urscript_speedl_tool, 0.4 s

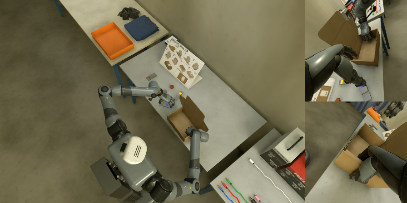R 253 1618 537, 1 100 -1, -54 1 84, 5, tips 18 19 124, 23 40 108, 6 41 106, -13 45 113. L 62 1461 749, 2 100 -1, -94 2 33, 83, tips 17 3 124, 28 -96 125, 6 -97 124, -17 -97 121. Base. Camera 2438, -3 88 47, 100 3 0

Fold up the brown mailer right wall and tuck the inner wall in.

speedl(in_tool([-0.041, 0.024, -0.002, 0.00, -0.01, -0.07]), a=5) # right
rq_move(255) # right
set_thumb([0.000, 0.000, 0.000]) # right
set_index([0.000, 0.000, 0.000]) # right
set_middle([0.000, 0.000, 0.000]) # right
set_ring([0.000, 0.000, 0.000]) # right
speedl(in_tool([0.001, 0.000, -0.001, 0.00, 0.00, 0.00]), a=5) # left
rq_move(34) # left
set_thumb([0.000, 0.000, 0.000]) # left
set_index([0.000, 0.000, 0.000]) # left
set_middle([0.000, 0.000, 0.000]) # left
set_ring([0.000, 0.000, 0.000]) # left
set_base([0.000, 0.000, 0.000])
